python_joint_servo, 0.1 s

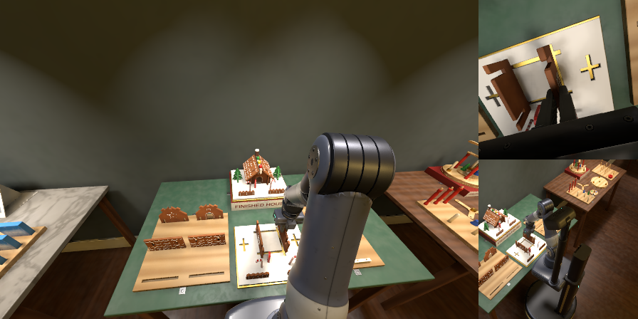R joints 16 30 112 2 37 -16, 395 -94 121, 4 1 -100, -3 -100 -1, 7. Torso joints 580. Base. Camera 28 143 782, 81 -9 -59, -11 -99 0
arm.servo_j([0.285, 0.519, 1.952, 0.030, 0.637, -0.278])
arm.gripper.move(0.007)
torso.move(0.580)
base.move(0.000, 0.000, 0.000)

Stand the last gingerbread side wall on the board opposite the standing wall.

arm.servo_j([0.286, 0.575, 1.953, 0.020, 0.580, -0.273])
arm.gripper.move(0.006)
